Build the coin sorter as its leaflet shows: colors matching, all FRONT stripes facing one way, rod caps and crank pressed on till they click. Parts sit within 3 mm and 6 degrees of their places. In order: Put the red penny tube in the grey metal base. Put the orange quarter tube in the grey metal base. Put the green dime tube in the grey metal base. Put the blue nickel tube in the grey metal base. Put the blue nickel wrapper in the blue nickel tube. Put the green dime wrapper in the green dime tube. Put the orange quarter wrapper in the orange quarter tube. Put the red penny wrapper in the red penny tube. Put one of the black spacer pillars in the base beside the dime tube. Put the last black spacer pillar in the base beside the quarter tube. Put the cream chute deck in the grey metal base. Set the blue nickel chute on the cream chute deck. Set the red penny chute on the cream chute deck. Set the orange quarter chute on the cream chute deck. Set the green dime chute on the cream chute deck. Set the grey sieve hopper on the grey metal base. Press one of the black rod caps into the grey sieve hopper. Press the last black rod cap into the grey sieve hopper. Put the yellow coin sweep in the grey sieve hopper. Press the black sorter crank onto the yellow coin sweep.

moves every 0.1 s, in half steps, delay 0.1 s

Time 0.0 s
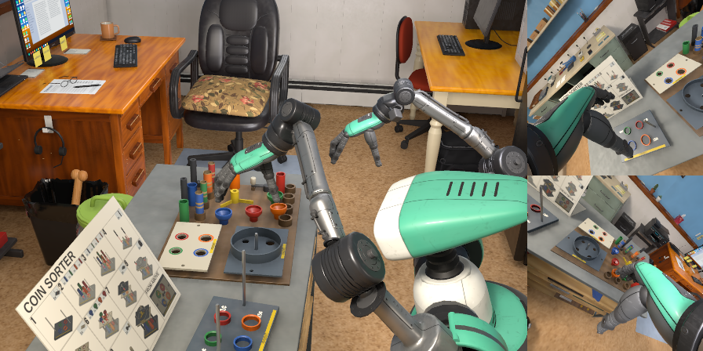C526 R562678631500600500401500516096t515488623i521606624m504606625r487607622l472604602e656675620 L494659549500600500599500483096t515512623i521394624m504394625r487393622l472396602e538650471

hold
R502494499 L502494499
R504484499e497502518 L504482499e503488500
R504470499e494494531 L507466499501500502500e506472501
R506456501500500503500e497478531 L507452499e511458501
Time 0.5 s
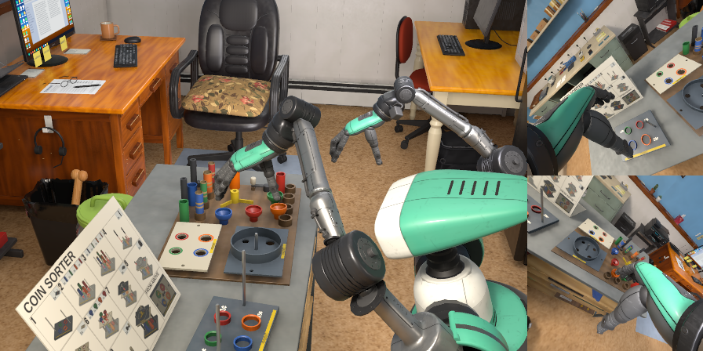C526 R562676631500600500401500516096t515488623i521606624m504606625r487607622l472604602e655676622 L494657549500600500599500483096t515512623i521394624m504394625r487393622l472396602e538649471

R506448501e494466528 L506446498e514454507
R504446499e493462524 L502446499498500501500e515452509
R499450498e494458521 L500450500e514454507
R497456500e497458515 L498456501e513454503
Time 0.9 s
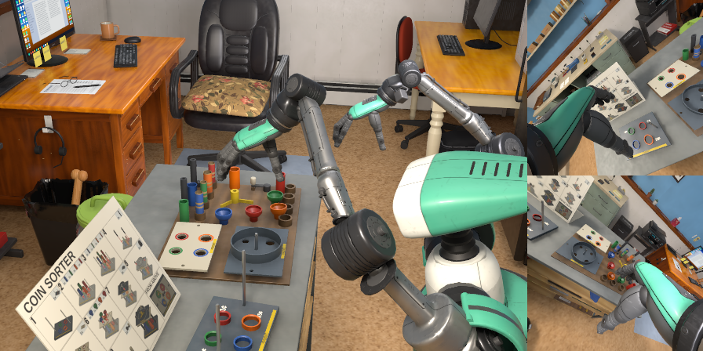C526 R563665631499600500401499516096t515488623i521606624m504606625r487607622l472604602e654670627 L496645548499600499599501483096t515512623i521394624m504394625r487393622l472396602e541640472

R498456501e499456514 L500456500e513454503
R500456500e499456511 L500456500e513456503
R500456500e499458511 L500456500e513456503
R499460498e499460511 L497460500e511458501
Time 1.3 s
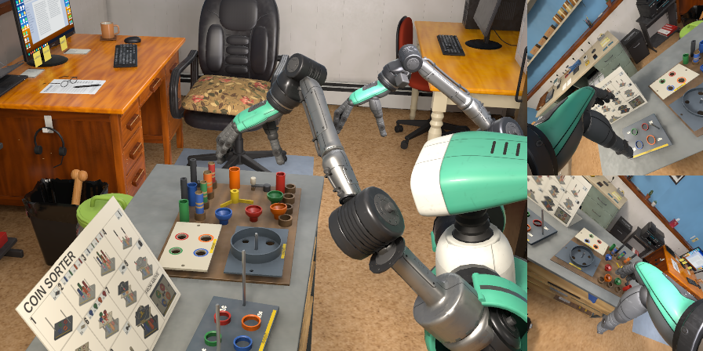C526 R563654631499600500401499516096t515488623i521606624m504606625r487607622l472604602e653658631 L496634549499600499599501483096t515512623i521394624m504394625r487393622l472396602e544628473

R497458500e498458510 L497460500e511456501
R497458500e498458510 L497460500e511456504
R497458500e496458511 L497460500e511458504
R497458500502500499500e495460509 L497460500502500499500e511458507
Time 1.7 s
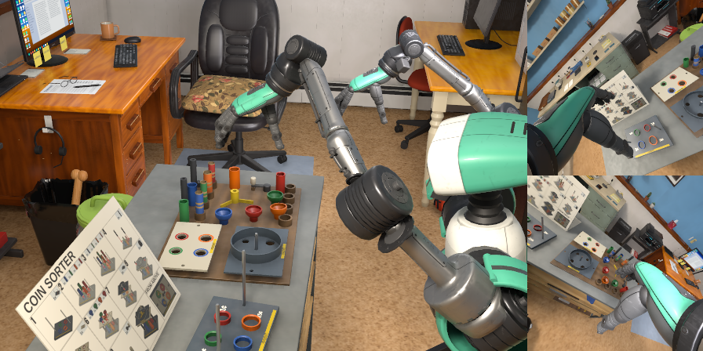C526 R563646631499600500401499516096t515488623i521606624m504606625r487607622l472604602e653651633 L495627549499600499599501483096t515512623i521394624m504394625r487393622l472396602e546621474

R497462500e493462511 L496464501e509462505
R497472500e501466507 L494474499e503466500
R497486500499500498500e503476503 L496486501500500500500e500478497
R498496501e501490502 L497498500
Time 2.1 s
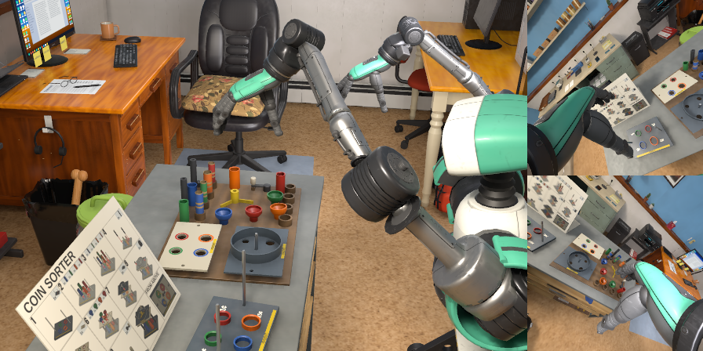C526 R562639631500600500401500516096t515488623i521606624m504606625r487607622l472604602e652642635 L494620549500600500599500483096t515512623i521394624m504394625r487393622l472396602e548612474

Re498502501
hold
hold
hold
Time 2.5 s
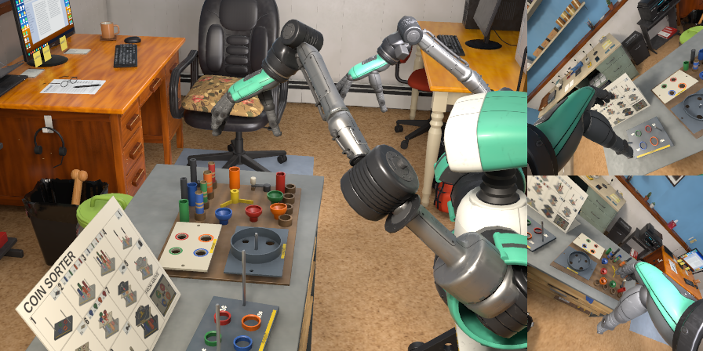C526 R562640631501600500401501516096t515488623i521606624m504606625r487607622l472604602e652642635 L494621549500600500599500483096t515512623i521394624m504394625r487393622l472396602e548612474

B501497503
R502498499 B505488511
B511475522
B517462533
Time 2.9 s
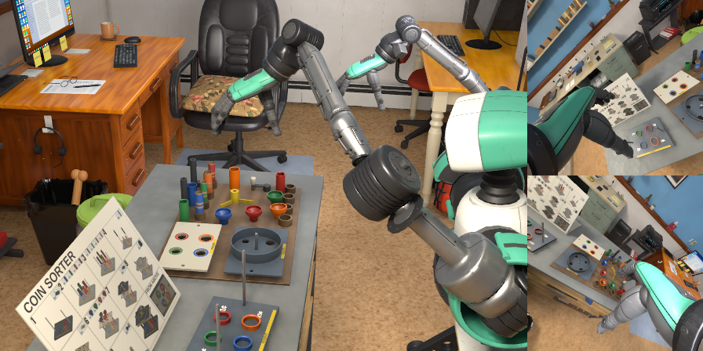C526 R558638632500600501401500513096t515488623i521606624m504606625r487607622l472604602e647642641 L493620548499600501599501486096t515512623i521394624m504394625r487393622l472396602e548612477

B522453542
B525447548
L498500504 B527445551
B526446550
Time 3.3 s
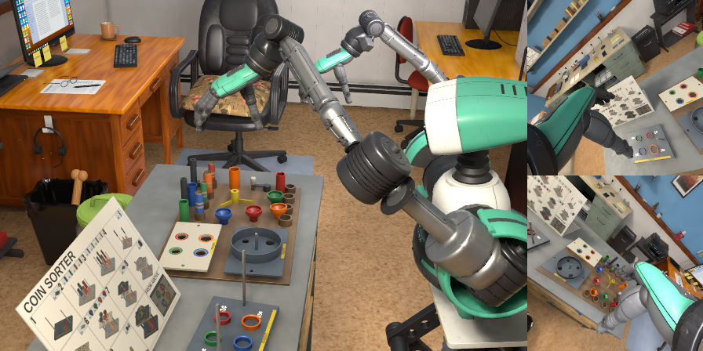C526 R535640648501600500400501499096t515488623i521606624m504606625r487607622l472604602e623642666 L481621556500600499600500499096t515512623i521394624m504394625r487393622l472396602e547612490

B523451545
B519458538
B514469528
L505496493500500500500 B508482516
